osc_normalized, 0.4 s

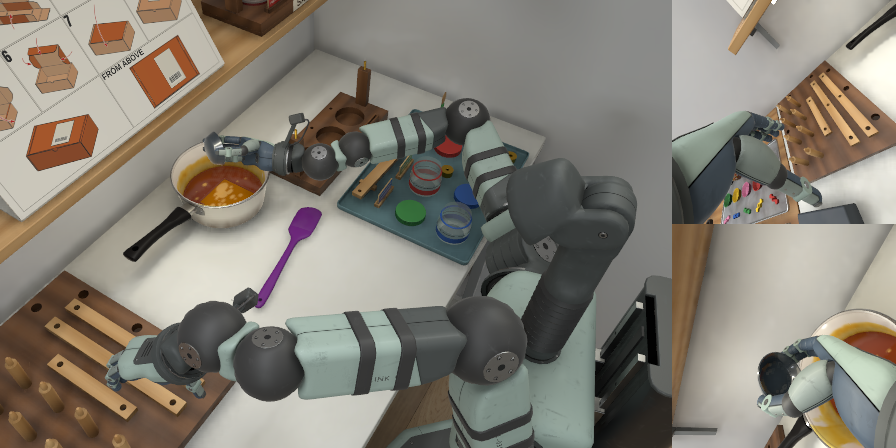R 667 -263 172, 72 62 29, 68 -59 -44, 50, tips 12 9 104, 20 72 105, 5 71 105, -9 36 46. L 512 230 251, 0 0 -100, -100 0 0, 81, tips 13 10 103, 18 -89 104, 3 -89 105, -11 -90 102. Base. Camera 225 520 971, 16 -64 -76, -96 -28 3

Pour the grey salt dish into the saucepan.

[-0.012, 0.011, 0.003, -0.322, 0.258, 0.189, 0.12, 0.000, 0.000, 0.000, 0.000, 0.000, 0.000, 0.000, 0.000, 0.000, 0.000, 0.000, 0.000, 0.000, 0.000, 0.000, 0.000, 0.000, 0.000, -1.00, 0.000, 0.000, 0.000, 0.000, 0.000, 0.000, 0.000, 0.000, 0.000, 0.000, 0.000, 0.000, 0.000, 0.000, 0.000]
